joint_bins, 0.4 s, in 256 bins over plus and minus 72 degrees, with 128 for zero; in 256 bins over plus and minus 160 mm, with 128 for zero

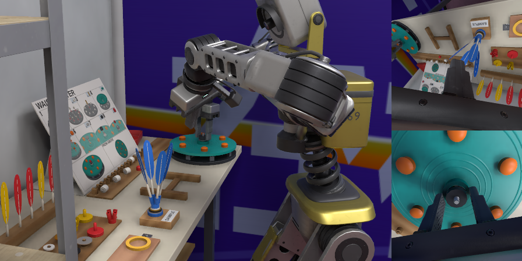R joints 63 118 -88 117 -88 65 139, 204 -519 72, 0 0 -100, -64 77 0, 40. L joints 128 63 -105 132 -54 59 -164, 310 99 291, 6 -57 -82, 77 55 -33, 0. Torso joints 394. Base. Camera 416 1164 582, -10 -95 -28, -99 11 1

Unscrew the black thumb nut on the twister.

128 128 128 128 128 128 126 0 128 128 128 128 128 128 128 0 128 128 128 128
